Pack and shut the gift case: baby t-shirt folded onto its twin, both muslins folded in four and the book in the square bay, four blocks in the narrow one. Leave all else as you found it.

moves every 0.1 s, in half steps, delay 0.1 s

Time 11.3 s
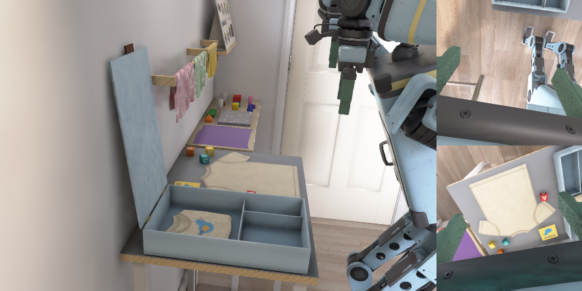C522 R589548541500600499475499403110e607515613 L574557453500600500526500597110e627519401

hold
R500504506
R501512518
R502522536
R503534556
R502544570
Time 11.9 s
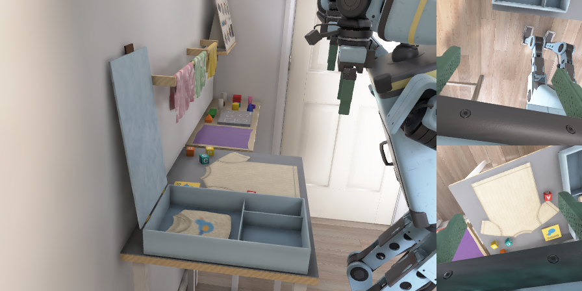C522 R590553549500600499474499403110e608519621 L574557453500600500526500597110e627519401

R502546576e518534573
R504546576e524534571
R504546574e526538569
R504548574e528542567
R502546574e532544564
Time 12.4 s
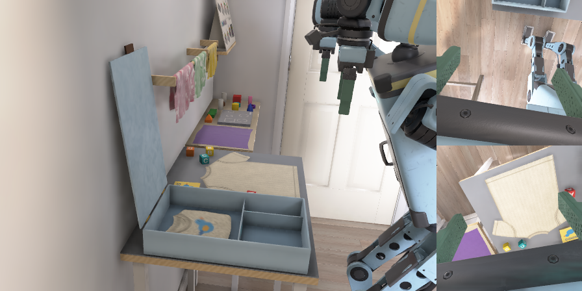C522 R591565567499600499474499403110e613527637 L574557453500600500526500597110e627519401

R504546574e538544562
R504548576e541546558
R502546574e543546554
R502546574e547546549
R504546574e551548547
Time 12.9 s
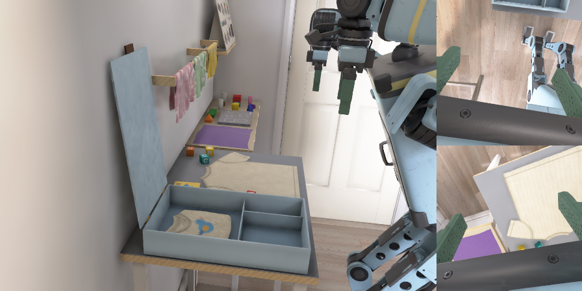C522 R592580590499600499474499403110e626542657 L574557453500600500526500597110e627519401

R504548574e555546543
R504546574
R504544570
R501536556502498500500
R500524538
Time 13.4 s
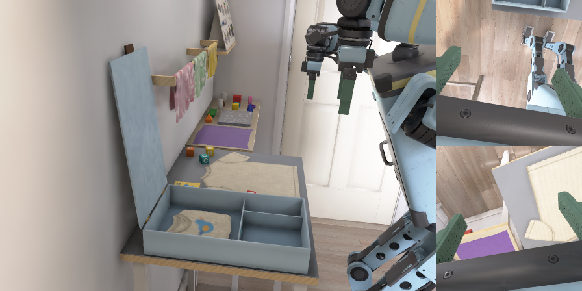C522 R593591608500600499474499403110e639553666 L574557453500600500526500597110e627519401

R501512520
hold
hold
R500500500
E497510
E490533
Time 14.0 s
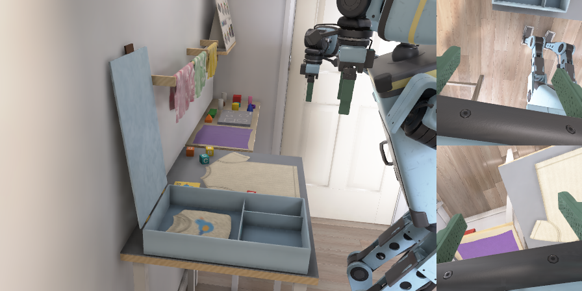C522 R593594612500600500475500403110e643556668 L574557453500600500526500597110e627519401

E482558
E478570
E481560
hold
hold
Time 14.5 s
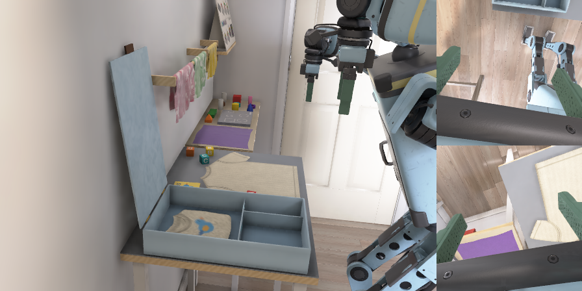C522 R593594612500600500475500403110e643556668 L574557453500600500526500597110e627519401

hold
hold
hold
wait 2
B501498502
B505493510
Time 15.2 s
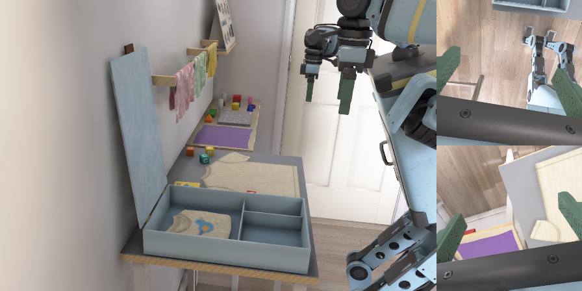C522 R593594612500600500475500403110e643556668 L574557453500600500526500597110e627519401

B511486521
B517479531
B522474539
B524471544
B525470545
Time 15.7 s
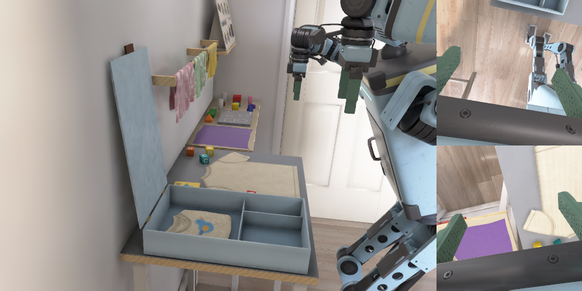C522 R575594617500600500487500401110e618556678 L577557457500600500513500599110e636519411

B524471543
B521475538
B516480530
B510487519
B504495508
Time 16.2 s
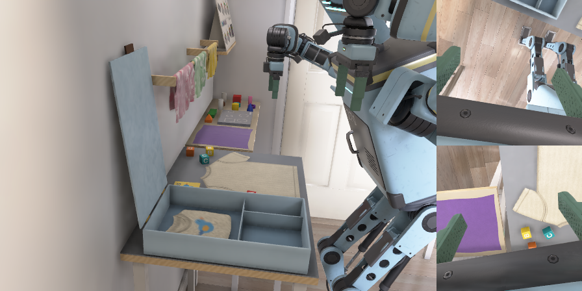C522 R557594619500600500500500400110e594556685 L578557461500600500501500600110e643519422

hold
hold
hold
hold
hold
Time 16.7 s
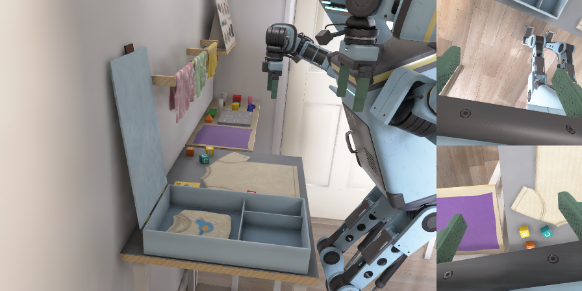C522 R557594619500600500500500400110e591556685 L579557460500600500500500600110e644519423

hold
hold
E494504
E475516
E453529
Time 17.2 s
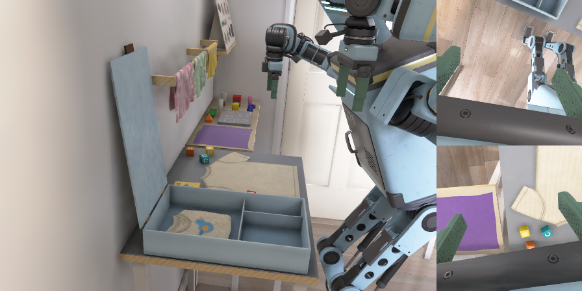C522 R557594619500600500501500400110e591556686 L579557460500600500500500600110e644519424

E443535
E454528
hold
hold
hold
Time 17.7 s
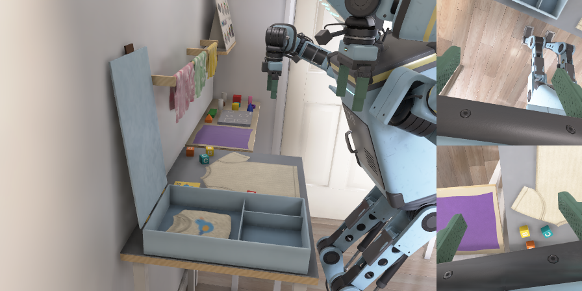C522 R557594619500600500501500400110e591556686 L579557460500600500500500600110e644519424

hold
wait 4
L499504496502498500500
L501508490504496501500
L500514486506494501500
L499520482508490501500
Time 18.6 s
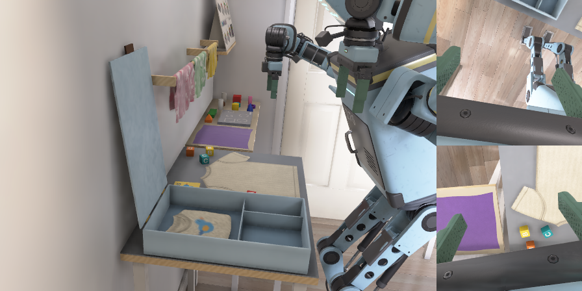C522 R557594619500600500501500400110e591556686 L579557459499600501499499600110e644520422

L497526480510488501500
L497532478510488501500
L495540479512488500500e499558468
L491546483514488500500e492570463
L488552490516488498500e487574464
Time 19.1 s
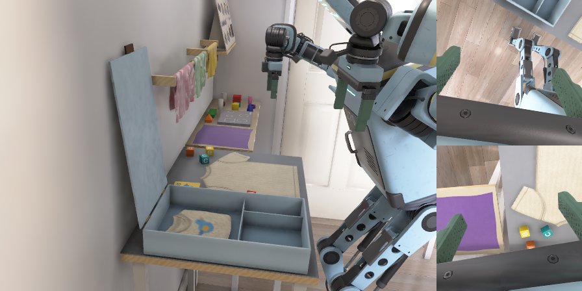C522 R557594619500600500501500400110e591556686 L578567454498599513487487598110e644536413

L485558496516490498500e479576469
L481562507516492496500e472580472
L476562518516494496500e460578478
L472564530513498494500e449578481
L470562543511502494500e435576487
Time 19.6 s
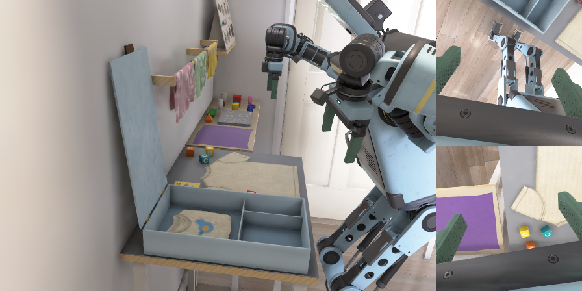C522 R557594619500600500501500400110e591556686 L572583455500596528479473594110e635558406

L469560553507504495500
L469554563505506495500e419566502
L470550573503510495500e413554511
L473542577498512498500e410540519
L478536580494514499500e407530526
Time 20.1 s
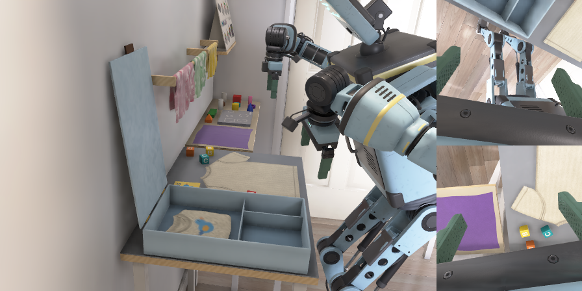C522 R557594619500600500501500400110e591556686 L565597470506594533483468593110e617572406

L481530580492516499500e408518532
L485528577490516501500e411508538
L490524572488516504500e417498541
L496520565487514506500e426490543
L497516559485514506500e432484543
